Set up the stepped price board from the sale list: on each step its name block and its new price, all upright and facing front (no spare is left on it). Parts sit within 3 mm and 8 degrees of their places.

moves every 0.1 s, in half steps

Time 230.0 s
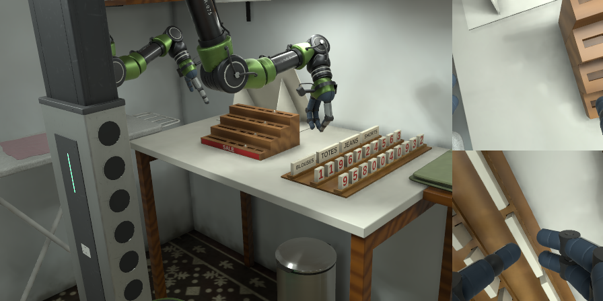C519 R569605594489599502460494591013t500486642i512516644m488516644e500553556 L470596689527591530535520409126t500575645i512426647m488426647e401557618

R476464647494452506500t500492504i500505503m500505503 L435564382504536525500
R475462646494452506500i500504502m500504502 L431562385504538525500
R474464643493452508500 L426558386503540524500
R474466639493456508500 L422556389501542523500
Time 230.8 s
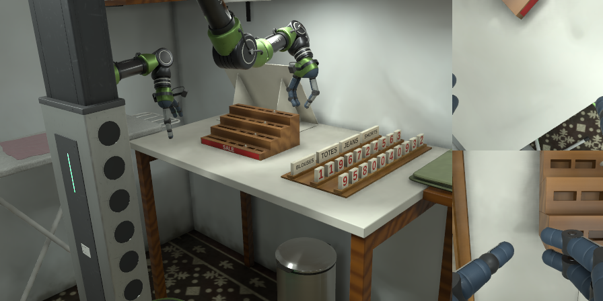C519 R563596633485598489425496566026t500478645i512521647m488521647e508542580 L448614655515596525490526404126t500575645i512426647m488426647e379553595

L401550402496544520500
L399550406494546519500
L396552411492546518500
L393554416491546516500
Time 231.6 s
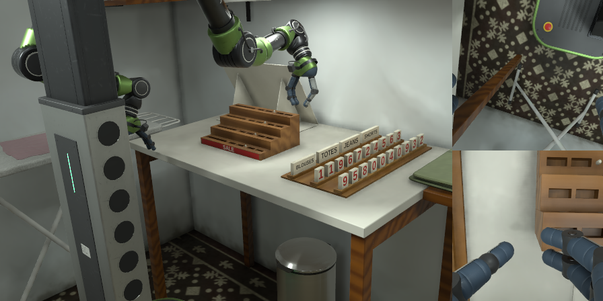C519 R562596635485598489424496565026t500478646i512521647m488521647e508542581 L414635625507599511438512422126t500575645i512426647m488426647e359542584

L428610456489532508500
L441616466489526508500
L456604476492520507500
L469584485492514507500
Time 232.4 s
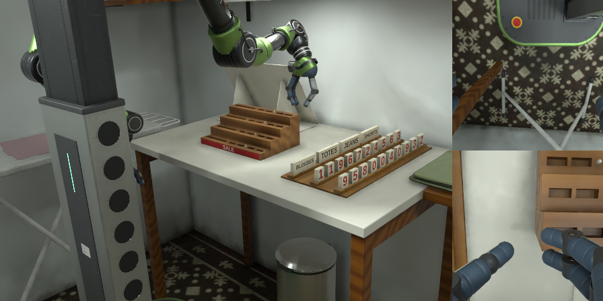C519 R562596635485598489424496565026t500478646i512521647m488521647e508542581 L402659618502600501424503435126t500575645i512426647m488426647e366546586

hold
hold
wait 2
R499498497 L501500498
hold
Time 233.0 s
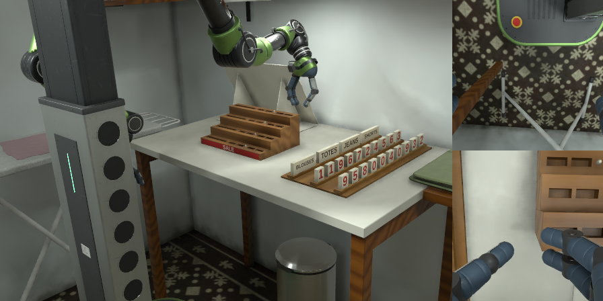C519 R562596635485598489424496565026t500478646i512521647m488521647e508542581 L402659618502600501424502435126t500575645i512426647m488426647e366546586

hold
L500500500
hold
hold
hold
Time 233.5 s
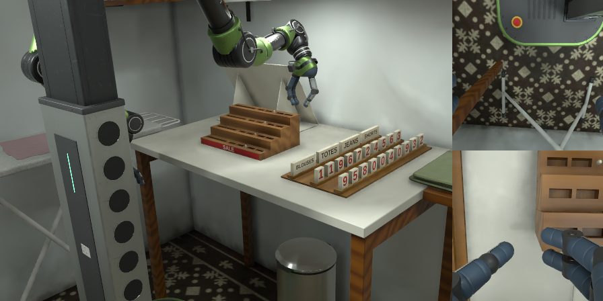C519 R562596635485598489424496565026t500478646i512521647m488521647e508542581 L402659618502600501424502435126t500575645i512426647m488426647e366546586

B500499499
B496491490
B489478475
B483465462
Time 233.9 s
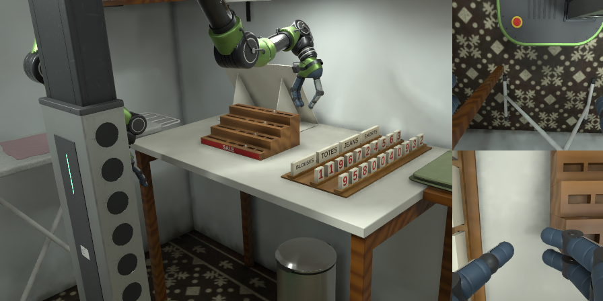C519 R567596624485598489427497568026t500478646i512521647m488521647e510542574 L406660615503600500421502439126t500575645i512426647m488426647e368546584

B481460457
B482463461
B488475473
hold
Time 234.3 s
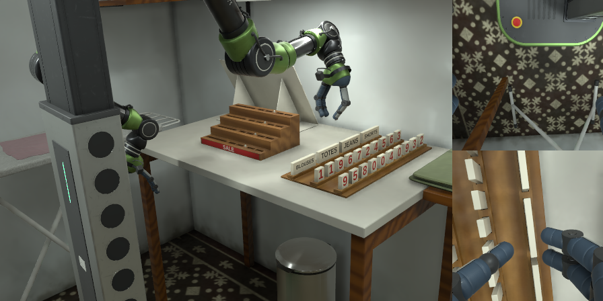C519 R579596590483598493435494575026t500478646i512521647m488521647e516542549 L418659598502600502415503447126t500575645i512426647m488426647e376546574

hold
hold
hold
hold
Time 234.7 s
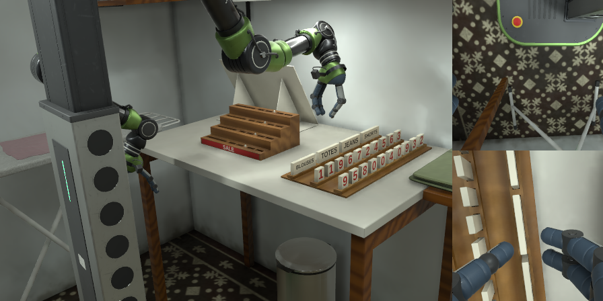C519 R577596597484598491434496575026t500478646i512521647m488521647e516542550 L416660603502600500415502447126t500575645i512426647m488426647e377546574

hold
hold
hold
hold
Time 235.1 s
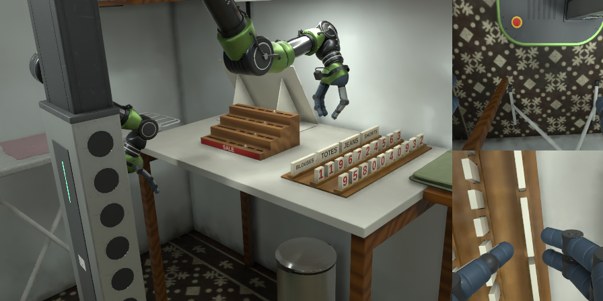C519 R578596593484598492434495575026t500478646i512521647m488521647e516542549 L417659600502600501415503447126t500575645i512426647m488426647e376546574

hold
hold
hold
hold
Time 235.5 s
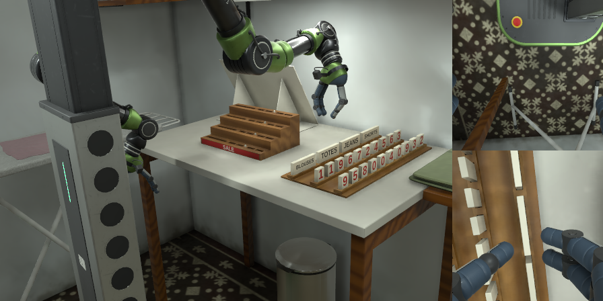C519 R577596595484598491434496575026t500478646i512521647m488521647e516542549 L416660601502600501415502447126t500575645i512426647m488426647e376546574

R499518493
R501538494
R501564494
R501576494
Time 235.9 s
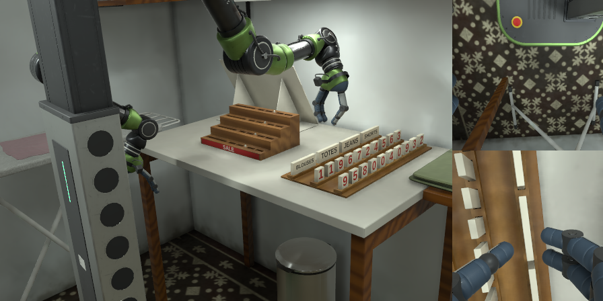C519 R578602594484598491434496575026t500478646i512521647m488521647e516542549 L416659601502600501415503447126t500575645i512426647m488426647e376546574

R501574494
R501560494
R500536496
hold
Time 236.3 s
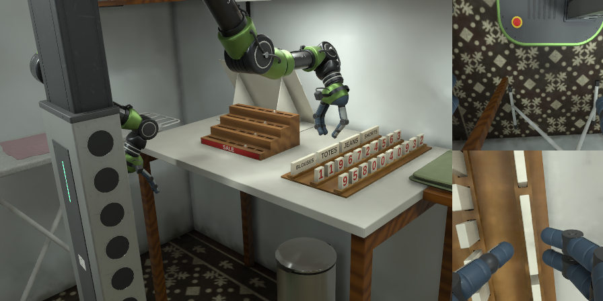C519 R578612593483598491434496575026t500478646i512521647m488521647e517541549 L416659601502600501415502447126t500575645i512426647m488426647e376546574

R499506497
hold
hold
hold
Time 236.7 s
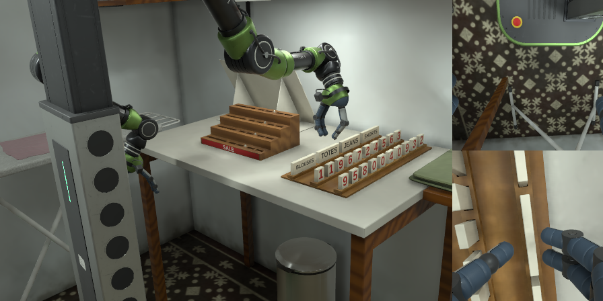C519 R578612593484598492434496575026t500478646i512521647m488521647e517542549 L416659601502600501415502447126t500575645i512426647m488426647e376546574

R497522501
R495544504
R495558504
R496556503t500504500i500495500m500495500
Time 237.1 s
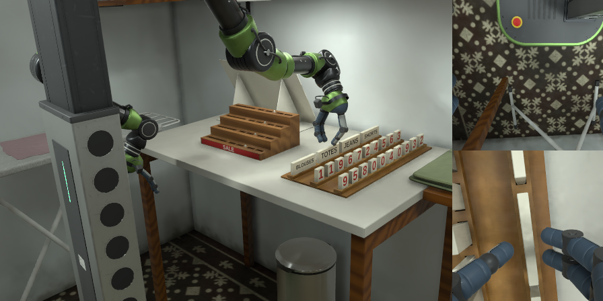C519 R578619594484598491434496575026t500478646i512521647m488521647e518540551 L416659601502600501415503447126t500575645i512426647m488426647e376546574

R498548499t500505500
R498536499t500505500i500495500m500495500
R498524499t500505500i500495500m500495500
Rt500505500i500495500m500495500
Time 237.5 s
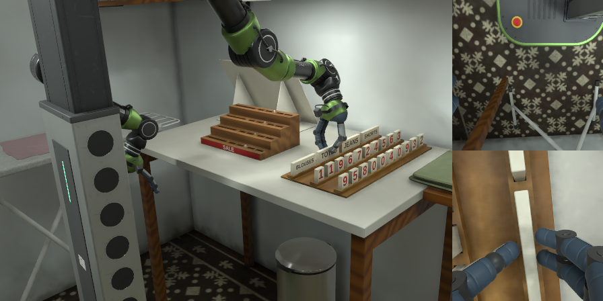C519 R578624594484598491434496575015t500483646i512516647m488516647e520538553 L416659601502600501415503447126t500575645i512426647m488426647e376546574

Rt500505500i500495500m500495500
Rt500505500i500494500m500494500
R499498497t500501499i500499499m500498499
Rt500512495i500491496m500490496
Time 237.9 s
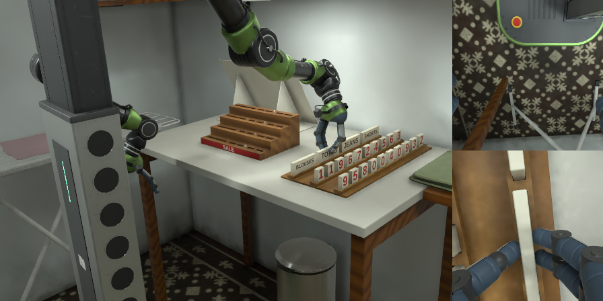C519 R578625594484598492434496575009t500486646i512512647m488512647e520538553 L416659601502600501415503447126t500575645i512426647m488426647e376546574

Rt500523487i500483491m500482491
Rt500530482i500477488m500476488
R498496499i500477488
R498480499505500498500m500476487
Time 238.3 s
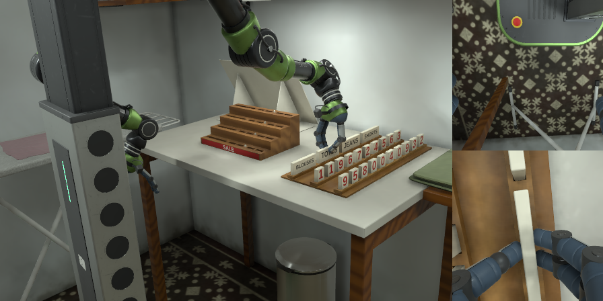C519 R578625594484598492434495575005t500489644i512511646m488512647e520538553 L416659601502600501415502447126t500575645i512426647m488426647e376546574

R499460497511500497500t500527484
R497438496522500494500i500476488
R492424498530504491500
R469414515531514494500
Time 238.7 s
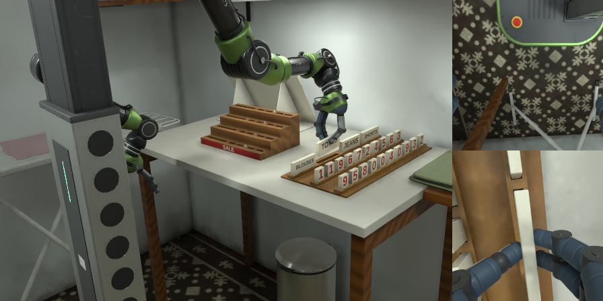C519 R578616594487599504435489575005t500489644i512511646m488512646e514544546 L416659601502600501415502447126t500575645i512426647m488426647e376546574

R443412537526526498500
R418430558523534504500
R403454568522540505500
R397474571523542508500
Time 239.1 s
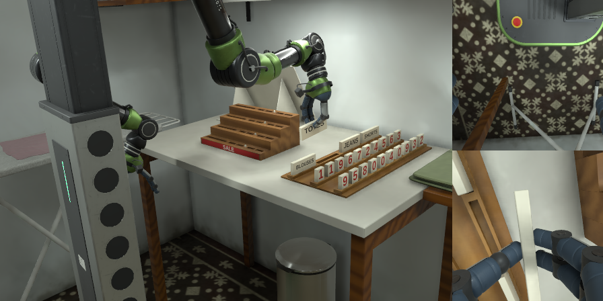C519 R565605603489598519450478584005t500489644i512511646m488512646e508548542 L416659601502600501415502447126t500575645i512426647m488426647e376546574

R394486568524542511500
R397492567526542512500
R399496563525542513500
R402496562525544513500
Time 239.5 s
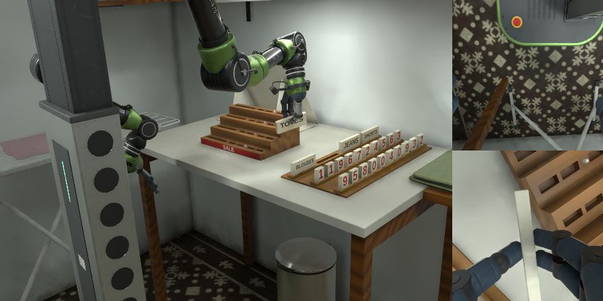C519 R549604614490593535472464589005t500489644i512511646m488512646e501550540 L416659601502600501415503447126t500575645i512426647m488426647e376546574

R402496562524544515500
R402496562520544518500
R402496562517542519500
R402496562514544519500
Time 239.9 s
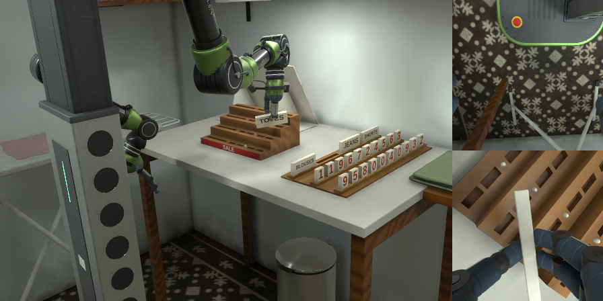C519 R534603625492588547497453588005t500489644i512511646m488512646e497552539 L416659601502600501415502447126t500575645i512426647m488426647e376546574

R402494562512544520500
R400494561508544523500
R400494561505544523500
R400494561502546522500
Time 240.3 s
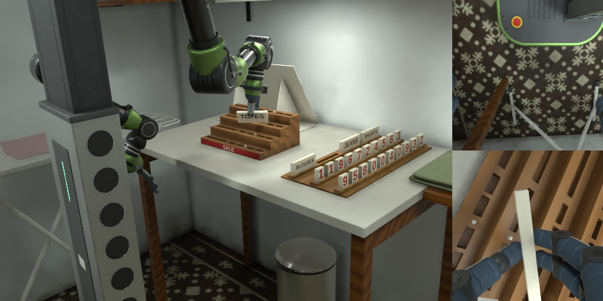C519 R518602635494585552524451584005t500489644i512511646m488512646e493552541 L416659601502600501415502447126t500575645i512426647m488426647e376546574

R400494561499546522500
R399496563496546520500
R396498564496544520500
R394504565494546519500
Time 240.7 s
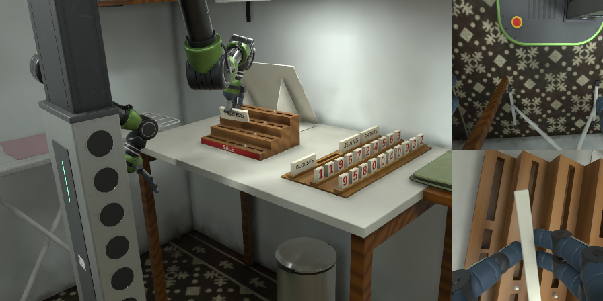C519 R502602646498586551549456575005t500489644i512511646m488512646e491550546 L416659601502600501415502447126t500575645i512426647m488426647e376546574

R394514560494546519500
R409534550490544518500
R427552537486540517500
R455560523476528514500
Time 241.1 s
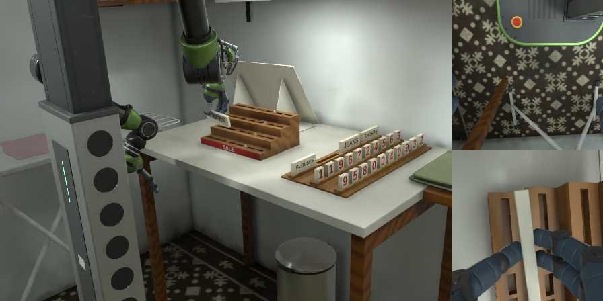C519 R488608654502589545570466563005t500489644i512511646m488512646e487547553 L416659601502600501415503447126t500575645i512426647m488426647e376546574

R477560513469518515500
R493552505470508513500t500526485m500475487
R500540500476504510500
R501524498
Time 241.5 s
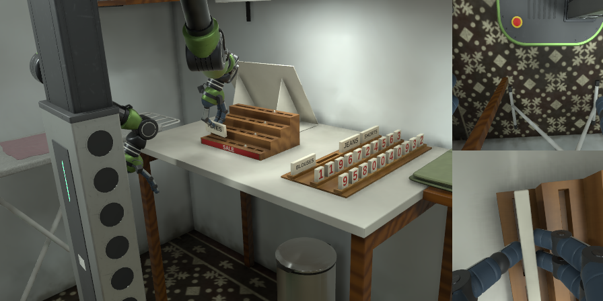C519 R486617655498595531575481564005t500489644i512511646m488512646e488541565 L416659601502600501415502447126t500575645i512426647m488426647e376546574

R500510496494500503500
hold
hold
hold
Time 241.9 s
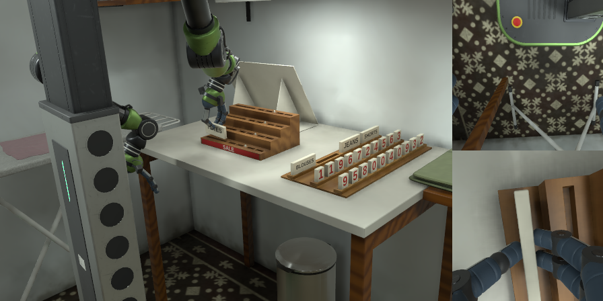C519 R486617654497596529575483564005t500489644i512511646m488512646e489539567 L416659601502600501415503447126t500575645i512426647m488426647e376546574

hold
R501500498
R500504500
R500508500
R500510500500498500500
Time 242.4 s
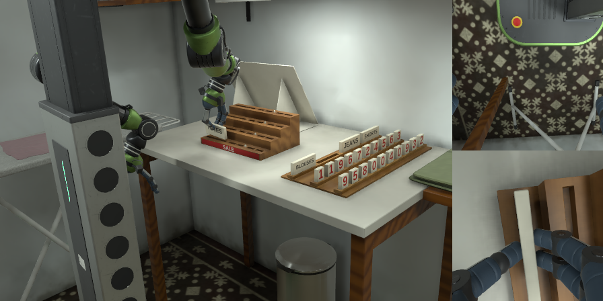C519 R486618655497596529575483564005t500489644i512511646m488512646e489538567 L416659601502600501415502447126t500575645i512426647m488426647e376546574

R498512499
R500512500
R502510496
R503508495501500498500
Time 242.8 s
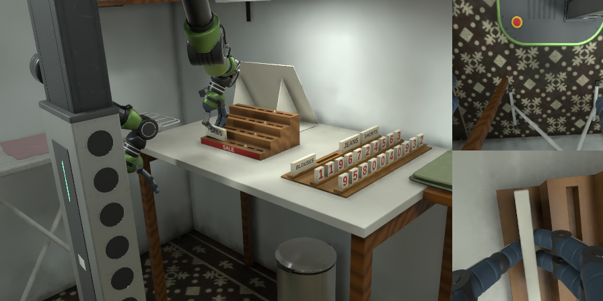C519 R486620655497596529574483565005t500489644i512511646m488512646e489537569 L416659601502600501415503447126t500575645i512426647m488426647e376546574

R504508493
R501508494
R499510497497500496500
R497510501494500494500
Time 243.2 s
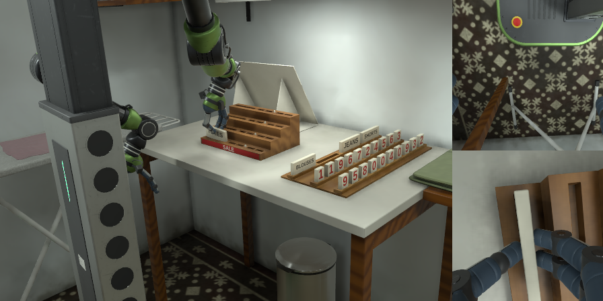C519 R486622655498596529574482565005t500489644i512511646m488512646e489537569 L416659601502600501415503447126t500575645i512426647m488426647e376546574

R496510503490500492500
R496506503492500493500
hold
hold
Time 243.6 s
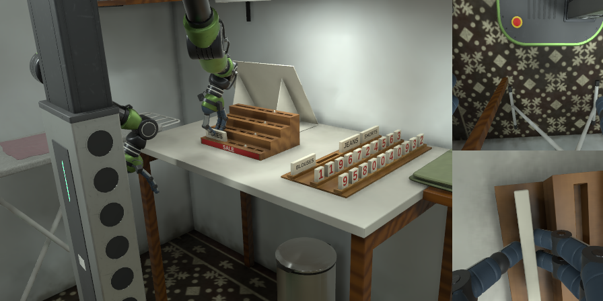C519 R486623655501597525574483565005t500489644i512511646m488512646e489533574 L416660601502600501415502447126t500575645i512426647m488426647e376546574

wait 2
Rt500519491i500482492m500482491
R499498497t500506498i500495498m500494498
Rt500499500i500501500m500501500
Rt500498500i500502500m500502500
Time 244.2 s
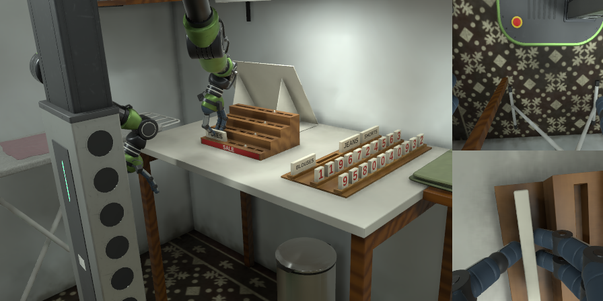C519 R486623655501597525574482565008t500487645i512512647m488513647e489533574 L416659601502600501415502447126t500575645i512426647m488426647e376546574

Ri500502500m500502500
hold
R500496496t500496500i500504500m500504500
R500484496503500499500t500492500i500506500m500506500
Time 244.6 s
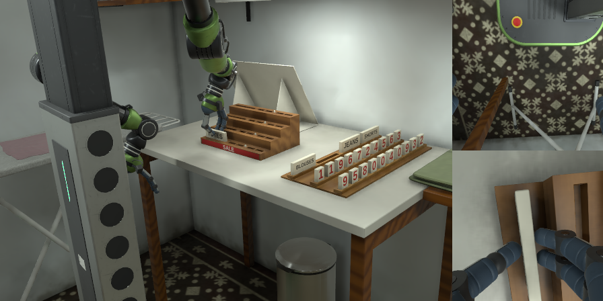C519 R486623655501597525574482565014t500484645i512516647m488516647e489533574 L416659601502600501415502447126t500575645i512426647m488426647e376546574

R501470494506498497500i500506500
R509460484516494493500m500504500
R519456469524486490500t500498501
R536462442525476488500
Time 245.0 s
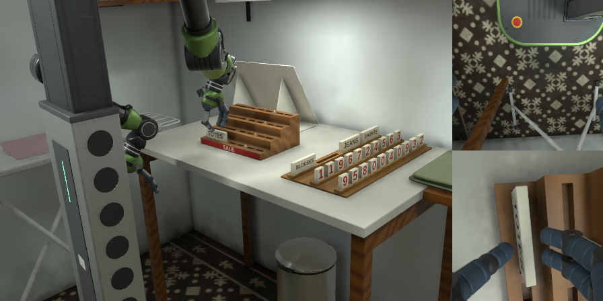C519 R488617653503594533570474567025t500478645i512521647m488521647e488540565 L416660601502600501415503447126t500575645i512426647m488426647e376546574

R555468421521468486500
R568480401515462485500
R579488390509458484500
R581494385505456482500
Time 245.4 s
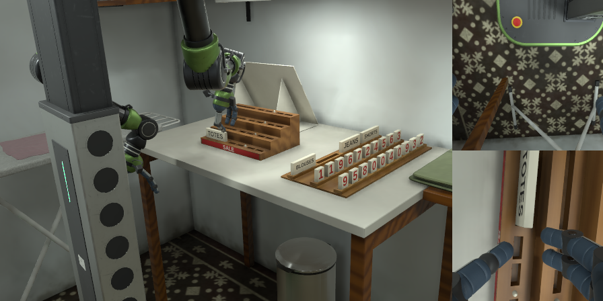C519 R499614639503591542553463577026t500478646i512521647m488521647e488550547 L416659601502600501415503447126t500575645i512426647m488426647e376546574

R581498385503454481500
R580500389502454480500
R577500389500454479500
R576500391495456479500
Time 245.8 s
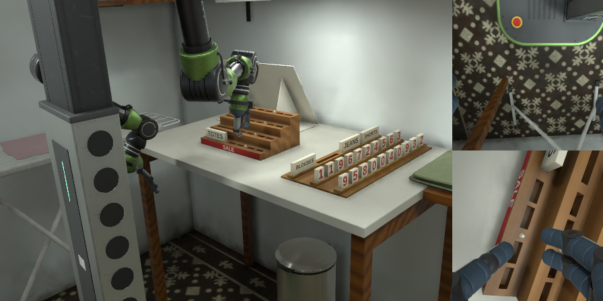C519 R511614622501590544528458586026t500478646i512521647m488521647e488555532 L416659601502600501415503447126t500575645i512426647m488426647e376546574

R576498391494456478500
R578498392491456479500
R577498394490456481500
R575500393487456482500
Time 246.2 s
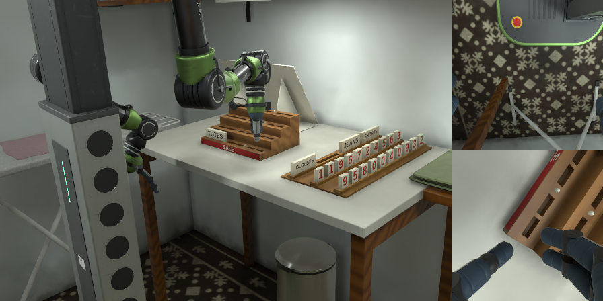C519 R524613605500591540502460591026t500478646i512521647m488521647e486557522 L416659601502600501415503447126t500575645i512426647m488426647e376546574

R575500393485456482500
R575500393482456483500
R577498394479456484500
R578498392478456486500
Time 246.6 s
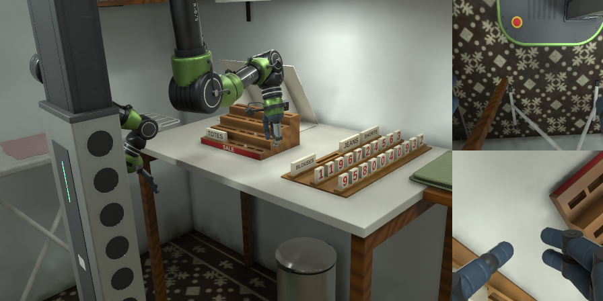C519 R536613588499595532476469592026t500478646i512521647m488521647e484557515 L416659601502600501415503447126t500575645i512426647m488426647e376546574

R579498390478456486500
R580500387479456488500
R582500383481456489500
R585502382483456489500
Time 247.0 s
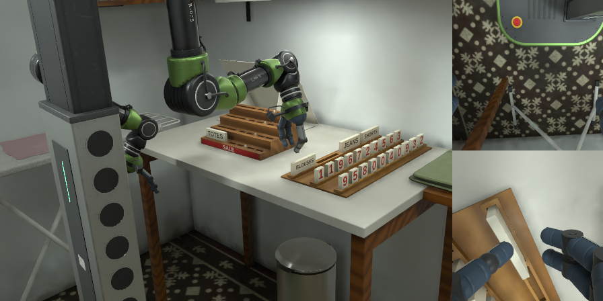C519 R549613570498597522453480586026t500478646i512521647m488521647e481557512 L416659601502600501415503447126t500575645i512426647m488426647e376546574

R582504383483458489500
R575508393479464493500
R563514409476470498500
R547524435475478500500
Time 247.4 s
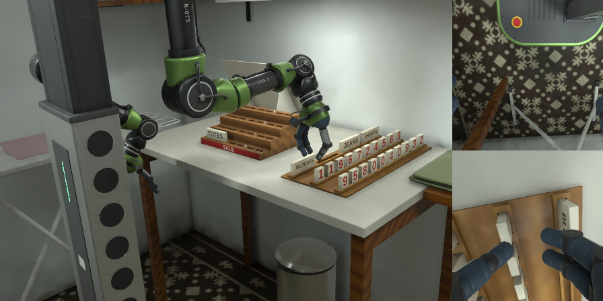C519 R560615554498599512437489577026t500478646i512521647m488521647e480557511 L416659601502600501415503447126t500575645i512426647m488426647e376546574

R529530459480486503500
R515522481
R505512491493496501500
hold
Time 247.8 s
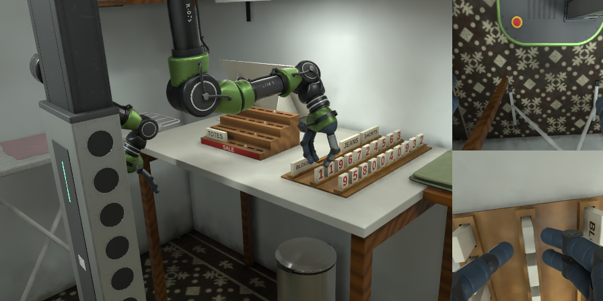C519 R563618550496600504433494574026t500478646i512521647m488521647e482557512 L416659601502600501415503447126t500575645i512426647m488426647e376546574

R498502499498500499500
R500500500
hold
R500502500
R499518502
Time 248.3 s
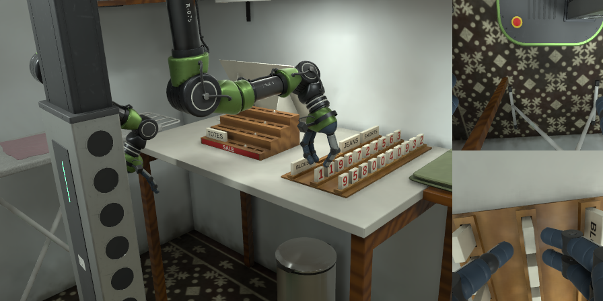C519 R563618550496600504433495574026t500478646i512521647m488521647e482557512 L416659601502600501415503447126t500575645i512426647m488426647e376546574

R498532504t500506500i500495500m500494500
R498538504
R499534502t500506500i500495500m500494500
R500522500t500506500i500495500m500494500
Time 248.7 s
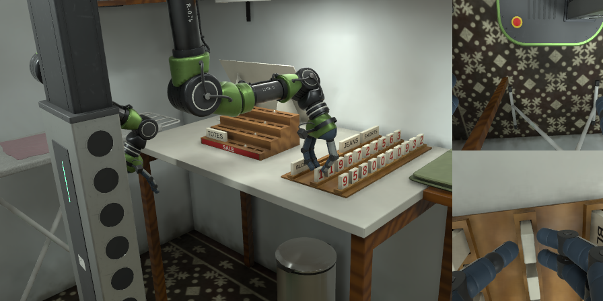C519 R563624551496600504433495574016t500483646i512517647m488516647e483557513 L416659601502600501415503447126t500575645i512426647m488426647e376546574

Rt500506500i500495500m500494500
Rt500506500i500495500m500494500
R498496499t500501500i500497500m500499500
R498476499504502497500t500513494i500490496m500489495
